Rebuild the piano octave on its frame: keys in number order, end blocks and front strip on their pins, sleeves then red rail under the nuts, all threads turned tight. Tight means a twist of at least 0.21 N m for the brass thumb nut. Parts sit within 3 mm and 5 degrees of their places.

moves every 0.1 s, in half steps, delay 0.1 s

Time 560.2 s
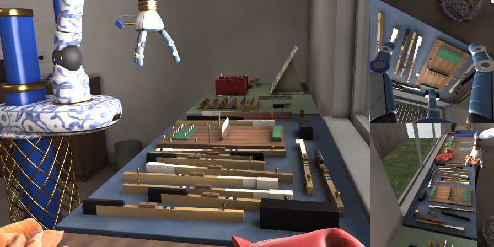C513 R472519555500600501532500595142t500418647i571541647m429541647e409437602

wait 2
Re502492499
R500502500e506484498
Re507476495
Re507470495
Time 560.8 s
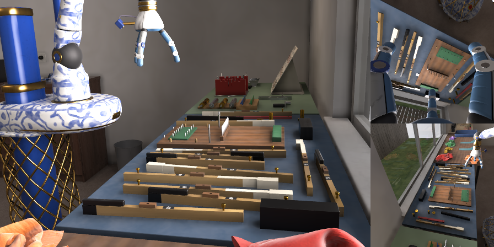C513 R472519555500600501532499595142t500418647i571541647m429541647e409435602

Re508466494
Re510464494
Re510464494
Re510466494
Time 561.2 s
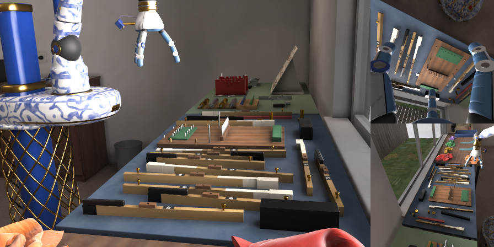C513 R472519555500600501532499595142t500418647i571541647m429541647e411429600

R500498500e511470495
Re509476496
R500498500e506482498
Re501490497
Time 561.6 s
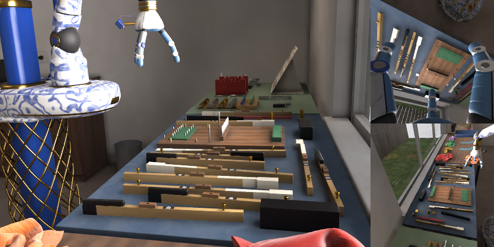C513 R472519555500600501532499595142t500418647i571541647m429541647e413422599

hold
hold
hold
hold
B504504502
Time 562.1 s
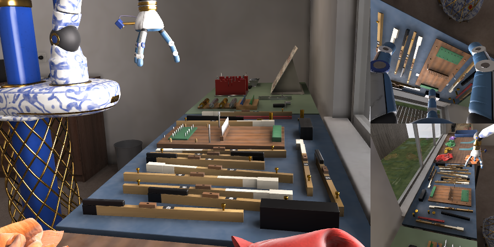C513 R472519555500600501533499595142t500418647i571541647m429541647e414421599

B512513507
B522524513
B530532518
B536538521
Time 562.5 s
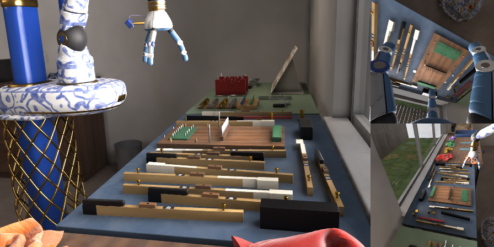C513 R482519562500600501530499595142t500418647i571541647m429541647e420421603

B537540522
B536539522
B532534519
B525527515
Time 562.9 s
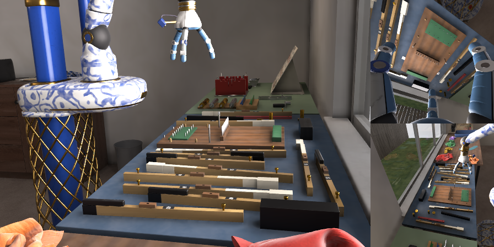C513 R505519580500600500524500597142t500418647i571541647m429541647e440421616

B515517509
hold
hold
hold
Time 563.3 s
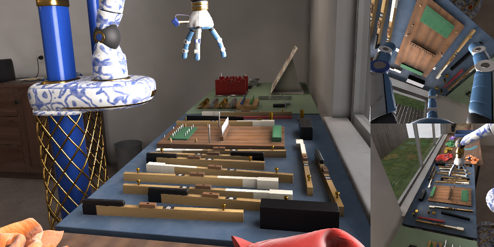C513 R513519586500600500522500598142t500418647i571541647m429541647e450421623

hold
hold
hold
R503516512t500501500i499500500m501500500
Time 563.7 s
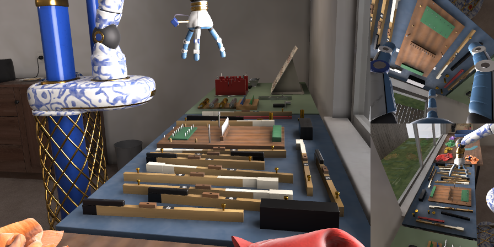C513 R513519586500600501522499598142t500418647i571541647m429541647e450421623

R507538527t500507500i494497500m506497500
R511564547t500512500i490494500m510494500
R515584563500498500500t500511500i490494500m510494500
R517596573t500509499i491495499m509495499
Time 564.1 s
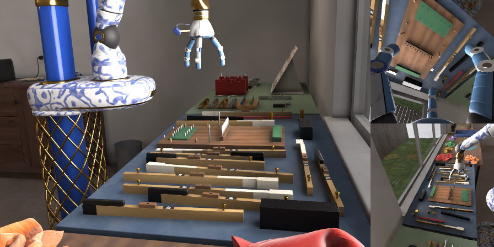C513 R515529593500600501522500598130t500427647i563537647m437537647e452422623

R518598575t500506500i491495500m509495500
R518600575499498498500t500505500i491494500m509494500
R518600575t500505500i490494500m510494500
R518600575t500507500i490494500m510494500
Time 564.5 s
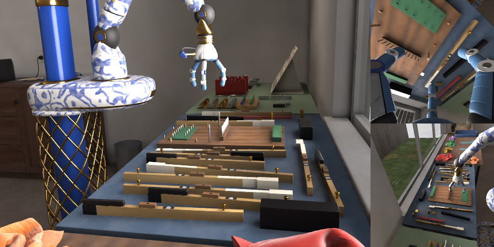C513 R518550609500600500520500598108t500435647i552530647m448530647e463427625

R518598575t500508500i490494500m510494500
R517596573500498500500t500508500i490494500m510494500
R516592569t500508500i490494500m510494500
R514572555t500508500i490494500m510494500
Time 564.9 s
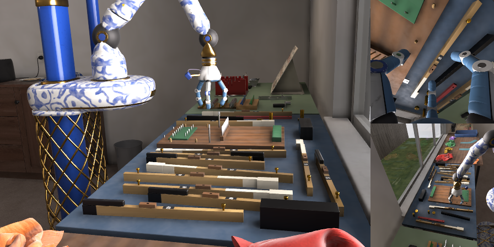C513 R522571625499600500520500598083t500445647i541523647m459523647e478438630

R509550537t500509500i489494500m511494500
R503524518t500510500i489494500m511494500
Rt500512500i489494500m511494500
Rt500512500i495497500m505497500
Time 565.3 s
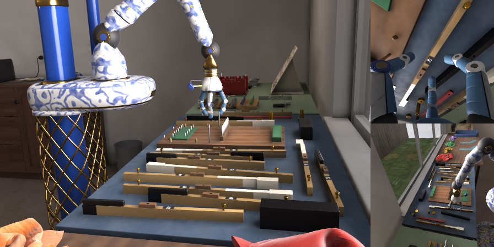C513 R523580631499600500520500598058t500456647i529516647m471516647e486445634

Rt500512500i495497500m505497500
Rt500512500i497498500m503498500
R500500500t500503499i494497498m506497498
Rt500511496i484491493m517491493
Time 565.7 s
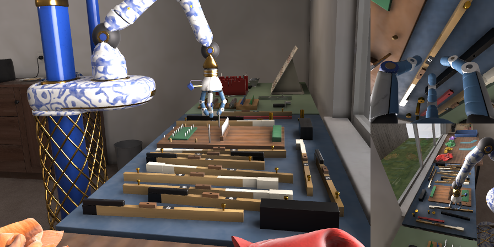C513 R523580631500600500520500598039t500470647i523513647m477513647e486445634

Rt500504500i499500500m501500500
R502512499t500508498i493496497m506496497
R503524497502500499500t500497502i508504503m492504503
R503520497t500499501
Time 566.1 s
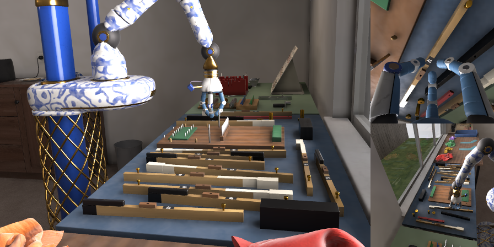C513 R524582631500600500520500598023t500477645i515509644m485509644e487446634

hold
hold
hold
hold
hold
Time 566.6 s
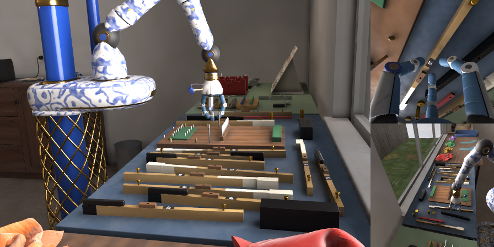C513 R524584631500600501520499598033t500475646i522512646m479512646e488448633

hold
R500500500
R500510500
R500520500t500502500i499500500m501499500
R500522500t500507500i494497500m506497500
R500520500t500511500i490495500m510495500
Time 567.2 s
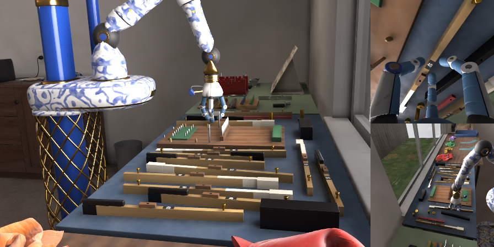C513 R524587631500600501520499598032t500476646i521512646m479512646e489450633

R500512500t500511500i490494500m510495500
Rt500505498i494496497m506496497
R500500500t500512492i485490489m515490489
Rt500521485i475484479m524484479
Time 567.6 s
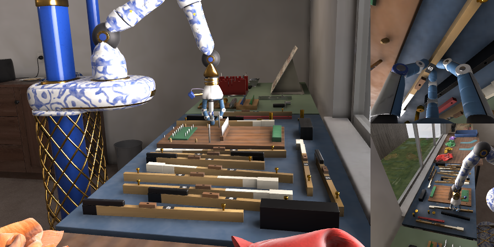C513 R524589631500600501520499598015t500483647i513509646m488509646e491452633

Rt500524485i477484481m523484481
Rt500525485i479484482m521484482
Ri480484483
hold
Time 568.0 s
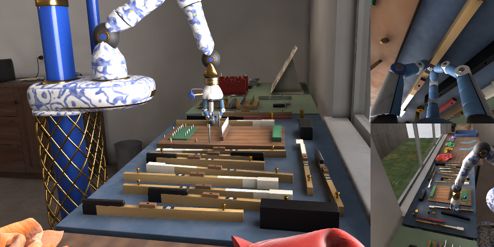C513 R524589631500600501520499598006t500485645i506507641m495507641e491452633

R500498500
R500484500
R500464500e482474510
R499434498
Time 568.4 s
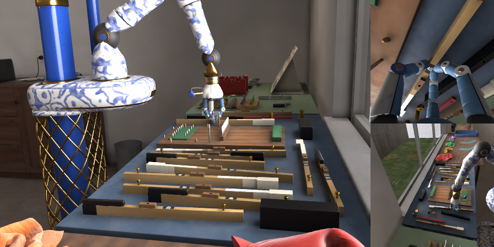C513 R524587631500600501520499598006t500485645i506507642m495507642e490451633

R501408497500504500500
R505400491500522500500
R508406484500542500500
R514436477501560502500
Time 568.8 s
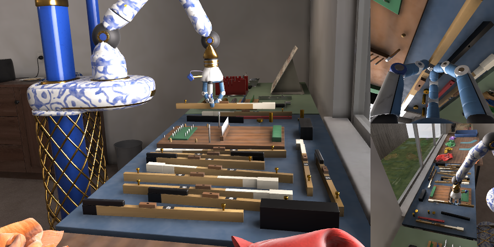C513 R525568630501600501530499595006t500485645i506507642m495507642e481439634

R517468469503572501500
R521490467503578501500
R520498466501580502500
R520500466500580500500
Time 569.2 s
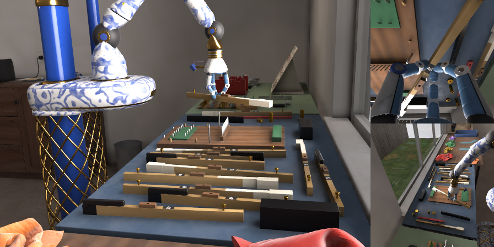C513 R528562623500600502574499568006t500485645i506507642m495507642e477436635

R520500466500580500500e516516513
R518498466500580500500e517518515
R519498468501578502500e517518510
R519500468501578502500e518520508
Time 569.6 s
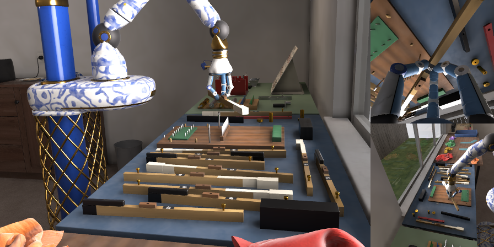C513 R533562617500600502599499516006t500485645i506507642m495507642e481440638

R520500466500580500500e520520507
R518498466500580500500e518520508
R518498466501578502500e519522505
R520500466503580501500e519526505
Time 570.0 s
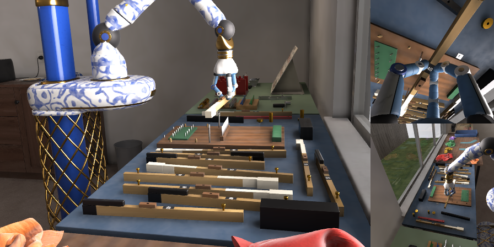C513 R537562610500600503591501459006t500485645i506507642m495507642e485444639

R520500466501580502500e521526504
R519498468501578502500e519526503
R519498468501578502500
R519500468501580502500
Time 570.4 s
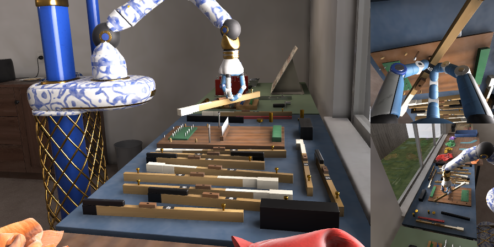C513 R541562603500600504554504416006t500485645i506507642m495507642e489450640

R519500468501580502500
R519506468501578502500
R517512469501574502500
R512524476500556500500
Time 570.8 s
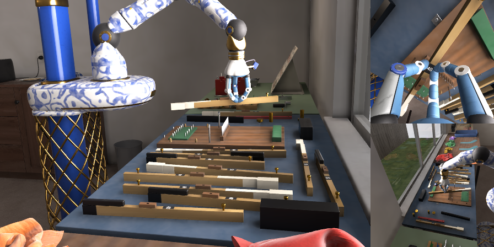C513 R545563596500600505499505400006t500485645i506507642m495507642e493456639

R506532484500534500500
R503524492500516500500
hold
hold
